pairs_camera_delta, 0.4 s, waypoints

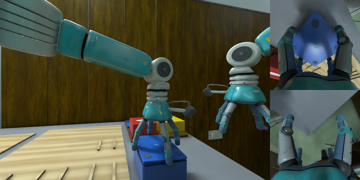R 323 113 312, -1 100 1, 98 1 20, 126, tips 0 -73 123, 72 0 123, 0 72 124, -73 0 123. L 65 159 309, 0 100 1, 19 1 -98, 124, tips 0 70 124, 66 0 124, 0 -67 125, -67 0 125. Base. Head 0 0. Camera 245, 0 -100 0

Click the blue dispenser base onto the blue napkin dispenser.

R: position x=+0 y=+0 z=+0 thumb thumb_x=+0 thumb_y=+1 thumb_z=+0 index index_x=+0 index_y=+0 index_z=+0 middle middle_x=+0 middle_y=+0 middle_z=+0 ring ring_x=+0 ring_y=+0 ring_z=+0 | L: position x=+0 y=-19 z=+0 rotation rx=-0.1 ry=-15.6 rz=+0.0 grip=+2 thumb thumb_x=+0 thumb_y=+0 thumb_z=-1 index index_x=+4 index_y=+0 index_z=-1 middle middle_x=+0 middle_y=-3 middle_z=-2 ring ring_x=-3 ring_y=+0 ring_z=-2 | base forward=+0 left=+0 turn_left=+0.0
